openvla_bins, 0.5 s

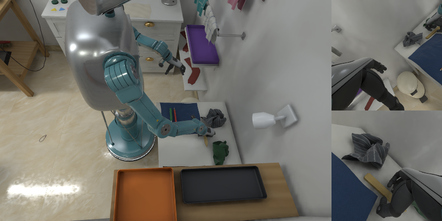R 269 173 1176, -7 51 86, 100 0 9, 20, tips 17 23 107, 17 71 108, 6 43 74. L 62 -257 1188, -7 51 86, -100 2 -10, 96, tips 15 12 123, 21 -106 124, 4 -106 125. Base. Camera 1079, 8 -51 -86

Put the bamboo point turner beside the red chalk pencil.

128 129 131 128 128 128 52 128 128 128 128 128 128 128 128 128 128 128 128 128 128 128 255 128 128 128 128 128 128 128 128 128 128 128 128
